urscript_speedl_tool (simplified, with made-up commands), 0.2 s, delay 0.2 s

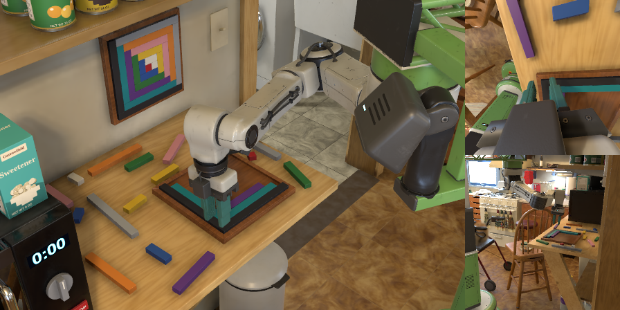R -33 857 930, 7 100 -6, -78 9 62, 30. Base. Camera 1921, 0 60 80, 100 0 0

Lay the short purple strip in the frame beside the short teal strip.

speedl(in_tool([0.167, -0.040, 0.031, -0.12, -0.03, -0.14]), a=5)
rq_move(175)
set_base([0.000, 0.000, 0.00])
